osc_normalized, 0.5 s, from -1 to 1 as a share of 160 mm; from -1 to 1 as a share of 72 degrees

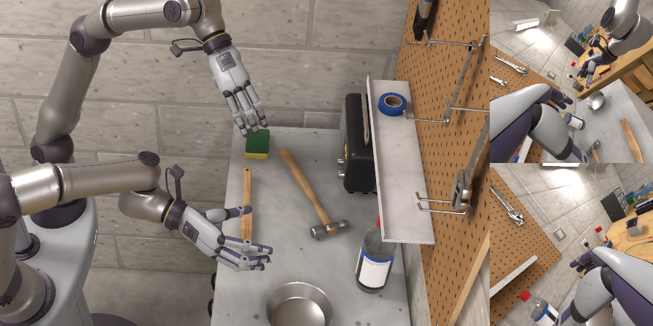R 591 -159 257, 89 34 -30, 37 -93 6, 106, tips 16 -12 136, 28 115 137, 5 116 138, -18 116 134. L 538 99 340, 32 -7 -95, -38 90 -19, 106, tips 17 12 136, 28 -115 137, 6 -116 138, -18 -116 134. Camera 643 -985 1313, -6 69 -72, 100 9 0

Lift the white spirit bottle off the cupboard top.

[0.657, 0.122, -0.360, 0.046, -0.031, 0.042, -1.00, 0.000, 0.000, 0.000, 0.000, 0.000, 0.000, 0.000, 0.000, 0.000, 0.000, 0.000, 0.000, 0.000, 0.000, 0.000, 0.000, 0.000, 0.000, -1.00, 0.000, 0.000, 0.000, 0.000, 0.000, 0.000, 0.000, 0.000, 0.000, 0.000, 0.000, 0.000]
